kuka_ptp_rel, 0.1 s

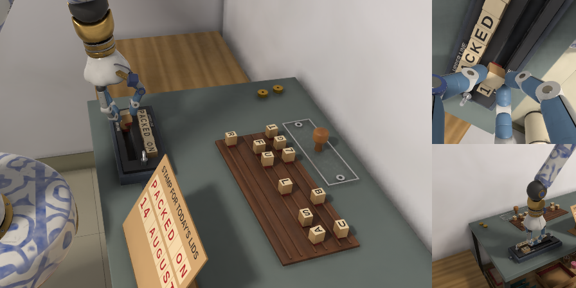R joints -22 32 37 119 -44 38 -90, 336 311 873, 14 0 -99, -99 1 -14, 16, tips 0 -29 147, 8 4 148, -9 4 147. Torso joints 526. Base. Camera 270 -631 1499, 23 76 -61, 96 -27 3

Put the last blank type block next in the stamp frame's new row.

PTP_REL {A1 -0.05, A2 0.05, A3 -0.10, A4 0.12, A5 -0.16, A6 -0.18, A7 0.15}
GRIP(1.6)
